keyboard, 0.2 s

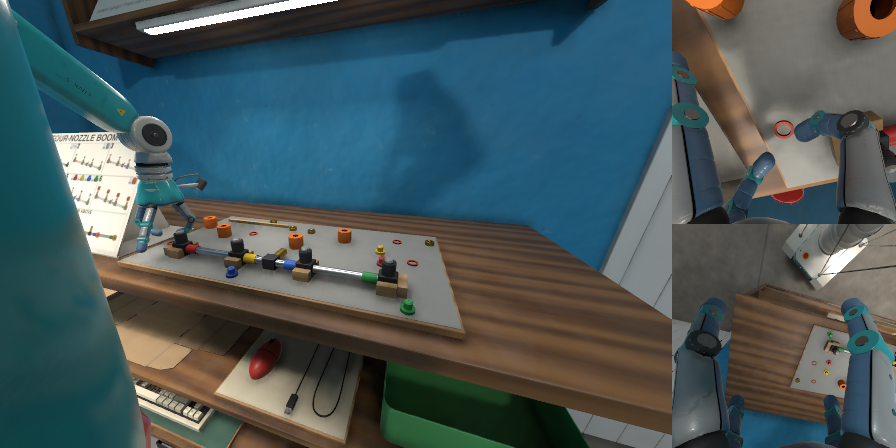R 264 -131 124, 0 100 0, -68 0 73, 126, tips 0 -73 123, 72 0 123, 0 72 123, -72 0 123. L -380 192 477, -1 100 0, 99 1 16, 29, tips 0 21 111, 96 0 109, 0 -21 111, -96 0 108. Base. Head 47 19. Camera 229, 0 33 95, 100 0 0

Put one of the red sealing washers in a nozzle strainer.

L> f13 w1
